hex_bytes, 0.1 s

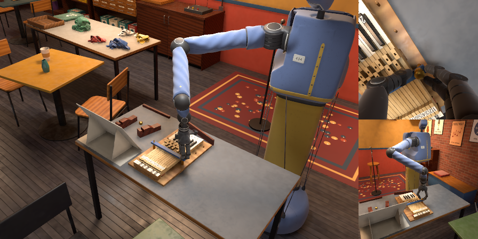R 48 1197 1451, 0 100 0, 26 0 -97, 27, tips 0 -26 177, 15 24 178, -15 24 178. Base. Camera 1293, 1 55 84, 100 -2 0

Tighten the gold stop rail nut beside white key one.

7F98008007FB8055B9D24800800800800800800800800800800800800
